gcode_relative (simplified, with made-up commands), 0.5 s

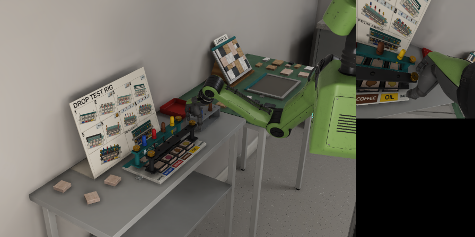R 562 -373 98, 0 0 -100, 71 -70 0, 46, tips 15 5 124, 15 88 126, 7 44 74, -10 40 66. Base. Camera 215 1194 972, 23 -85 -47, -97 -25 0

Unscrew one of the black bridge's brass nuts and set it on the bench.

G91 G1 X-8.6 Y8.1 Z-0.2 A0.2 B-0.1 C0.6 S46.2
